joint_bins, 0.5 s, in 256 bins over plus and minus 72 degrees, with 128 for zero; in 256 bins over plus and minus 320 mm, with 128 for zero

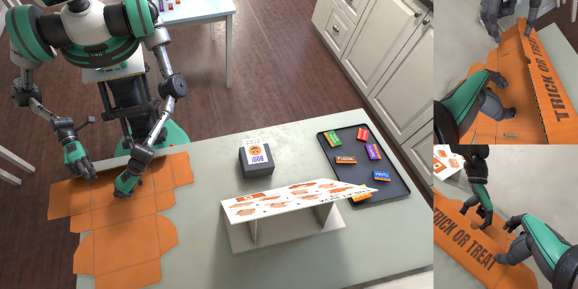R joints 10 37 -29 123 -2 -40 38, 516 -106 83, 53 17 -83, 79 25 56, 61, tips 14 9 125, 24 85 125, 6 85 125, -10 40 66, -21 39 59. L joints 51 11 -37 66 57 -72 -45, 582 18 17, 1 1 -100, -34 94 0, 56, tips 15 -12 124, 22 -82 125, 6 -83 125, -10 -41 64, -22 -40 57. Torso joints 255. Base. Camera 1010 298 927, -51 9 -86, 23 97 -4

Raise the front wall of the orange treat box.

130 127 127 125 128 129 128 144 128 128 128 128 128 128 128 128 128 128 128 128 128 128 128 128 128 128 128 128 128 128 154 128 128 128 128 128 128 128 128 128 128 128 128 128 128 128 128 128 128 128
